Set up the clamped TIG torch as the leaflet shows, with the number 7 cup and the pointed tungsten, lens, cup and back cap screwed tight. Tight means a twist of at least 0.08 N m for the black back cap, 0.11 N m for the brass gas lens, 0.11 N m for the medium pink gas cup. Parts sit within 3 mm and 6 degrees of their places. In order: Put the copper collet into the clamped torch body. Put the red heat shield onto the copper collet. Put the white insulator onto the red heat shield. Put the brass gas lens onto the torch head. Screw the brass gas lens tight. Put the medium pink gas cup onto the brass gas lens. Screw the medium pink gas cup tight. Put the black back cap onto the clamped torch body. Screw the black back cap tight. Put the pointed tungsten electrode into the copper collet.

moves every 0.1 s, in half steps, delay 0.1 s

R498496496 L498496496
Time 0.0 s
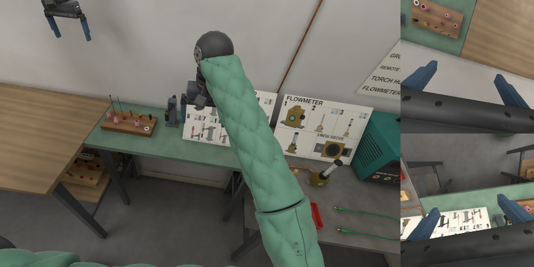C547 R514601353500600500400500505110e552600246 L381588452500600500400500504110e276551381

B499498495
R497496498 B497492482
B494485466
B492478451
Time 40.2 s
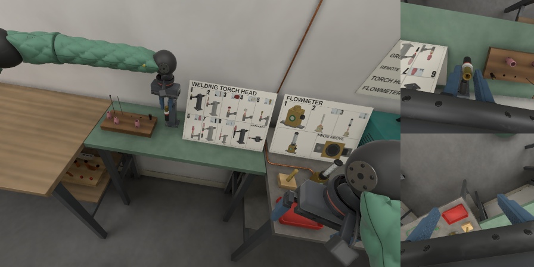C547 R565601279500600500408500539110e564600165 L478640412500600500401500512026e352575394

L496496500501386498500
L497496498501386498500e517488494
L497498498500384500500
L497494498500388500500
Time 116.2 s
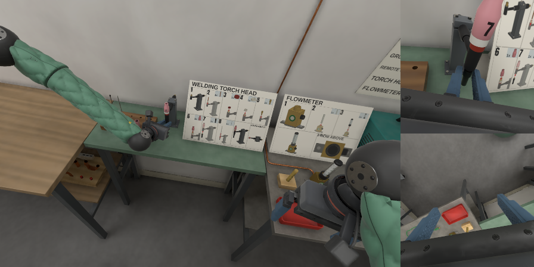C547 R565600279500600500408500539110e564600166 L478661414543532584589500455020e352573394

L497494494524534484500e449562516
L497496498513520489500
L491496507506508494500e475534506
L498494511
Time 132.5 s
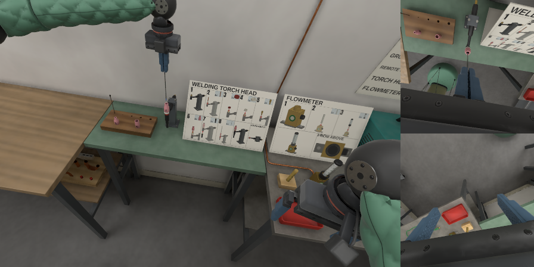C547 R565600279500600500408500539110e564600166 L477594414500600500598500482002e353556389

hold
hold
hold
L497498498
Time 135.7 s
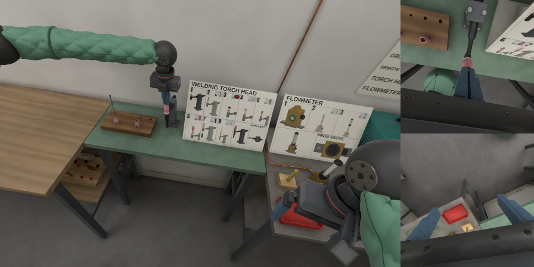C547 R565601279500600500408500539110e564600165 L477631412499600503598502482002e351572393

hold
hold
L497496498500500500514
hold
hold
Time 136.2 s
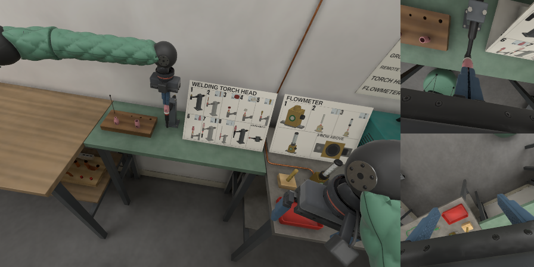C547 R565601279500600500408500539110e564600165 L477632412499600503598502482016e351573394

hold
L498492499
L497484498
L497462498500500500540
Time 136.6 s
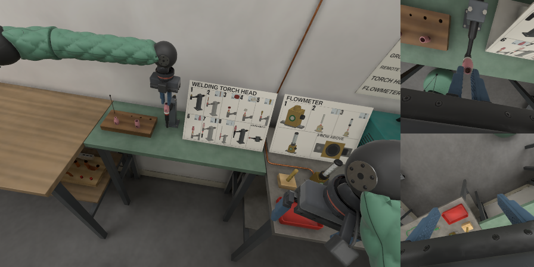C547 R565601279500600500408500539110e564600165 L477631412499600503598502482016e352572393

L497436498500500500540
L497412498500500500540e520466489
L497398498500500500538e521456484
L497404498e523462485
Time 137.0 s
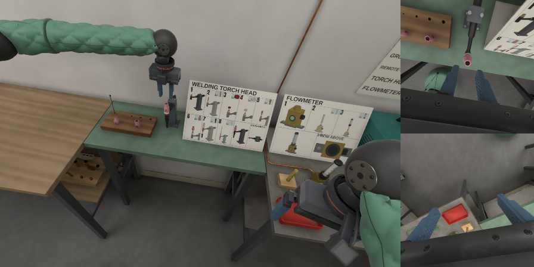C547 R565601279500600500408500539110e564600165 L477620412499600503598502482044e352567392

L498428499e523476488
L497458501
hold
L497494498
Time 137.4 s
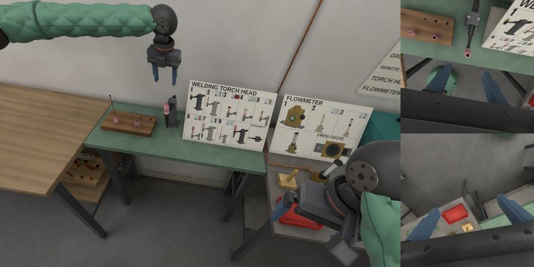C547 R565601279500600500408500539110e564600165 L477604412499600503598502482060e352560390

hold
L497496498
hold
hold
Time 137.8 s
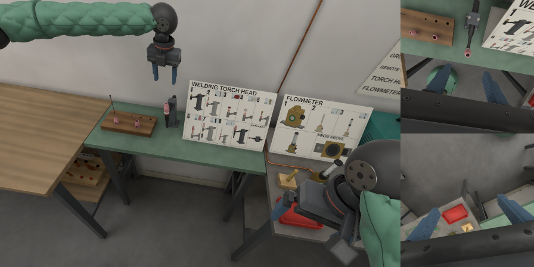C547 R565601279500600500408500539110e564600165 L477604412499600503598502482060e352559390

hold
hold
hold
hold
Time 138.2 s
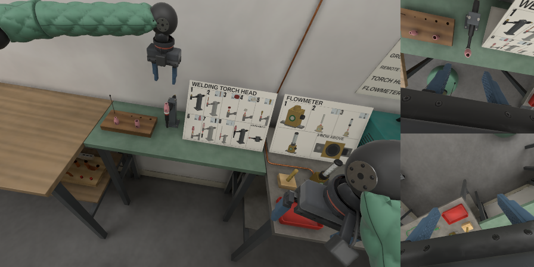C547 R565601279500600500408500539110e564600165 L477604412498600503598502482060e353560390

hold
hold
hold
hold
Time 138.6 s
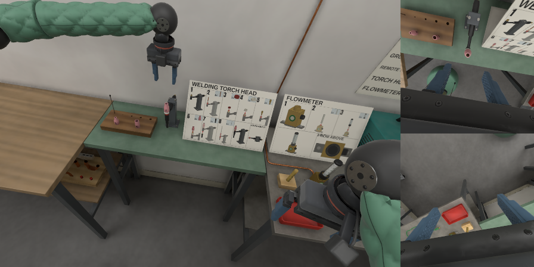C547 R565601279500600500408500539110e564600165 L477604412498600503598502482060e353560390

done
